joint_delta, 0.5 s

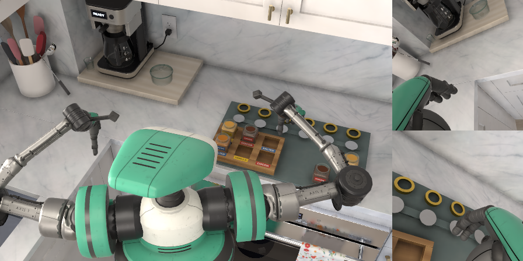R joints -30 89 51 120 62 -89 69, 452 -437 140, 1 1 -100, 74 -67 0, 55, tips 15 11 125, 23 82 126, 6 82 125, -10 40 65, -22 40 58. L joints 111 78 -71 135 85 -92 57, 392 227 222, 0 0 -100, -100 0 0, 96, tips 15 12 123, 21 -106 124, 4 -106 125, -13 -107 122, -28 -104 102. Torso joints 251. Base. Camera -659 -8 1258, 71 -7 -70, -11 -99 -2

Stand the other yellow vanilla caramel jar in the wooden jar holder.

R477316599469417461335499t500500500i500500500m500501500r500500500l501499502 L502499501499501498500500 T499 B500500500
